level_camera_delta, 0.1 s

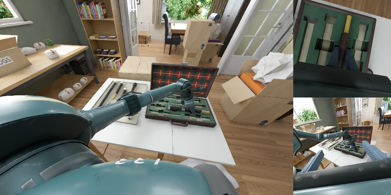R 410 199 -13, -49 7 87, 87 -6 50, 110. L 294 493 415, 48 88 -7, -17 1 -99, 20. Base. Head 30 43. Camera 540, 0 68 73, 100 0 0

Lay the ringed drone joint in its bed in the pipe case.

R500500500 L500505500500500500494 E500500
